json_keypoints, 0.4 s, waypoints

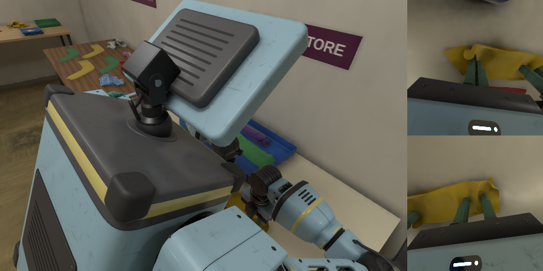R 380 -123 15, 0 -1 -100, -9 -100 1, 28. L 393 27 20, -2 -15 -99, -11 -98 15, 3. Base. Camera -43 -326 714, 52 59 -62, 76 -65 2
{"right": {"points": [379.7, -121.4, 135.0, 382.4, -99.1, 14.7, 378.1, -146.4, 15.3]}, "left": {"points": [395.1, 44.5, 138.8, 391.7, 15.4, 21.8, 394.2, 38.1, 18.4]}, "base": [0.0, 0.0, 0.000]}

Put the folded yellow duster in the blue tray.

{"right": {"points": [379.3, -127.0, 133.0, 382.5, -101.7, 12.5, 377.2, -156.4, 13.4]}, "left": {"points": [395.3, 44.5, 138.6, 391.8, 15.1, 21.7, 394.4, 38.2, 18.2]}, "base": [0.0, 0.2, 0.000]}
